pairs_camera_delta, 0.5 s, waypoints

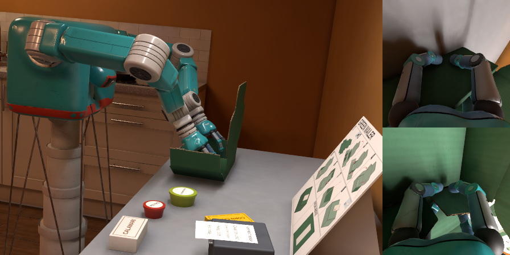R 54 133 1351, 48 87 8, 47 -18 -87, 20, tips 0 -16 123, 15 0 122, 0 17 123, -15 0 122. L 97 94 1577, 50 86 -9, 77 -40 50, 21, tips 0 18 122, 18 0 121, 0 -17 121, -18 0 121. Base. Camera 433, 9 -97 -21

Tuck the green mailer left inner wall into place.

R: position x=-11 y=-81 z=-16 rotation rx=+1.0 ry=-2.9 rz=+12.0 grip=-3 thumb thumb_x=+0 thumb_y=+1 thumb_z=+0 index index_x=+1 index_y=+0 index_z=+1 middle middle_x=+0 middle_y=-2 middle_z=+0 ring ring_x=+0 ring_y=+0 ring_z=+1 | L: position x=-1 y=+19 z=+8 rotation rx=-0.9 ry=+0.7 rz=-2.0 grip=-1 thumb thumb_x=+0 thumb_y=-1 thumb_z=+0 index index_x=-2 index_y=+0 index_z=-1 middle middle_x=+0 middle_y=-1 middle_z=+0 ring ring_x=+0 ring_y=+0 ring_z=+0 | base forward=+0 left=+0 turn_left=+0.0
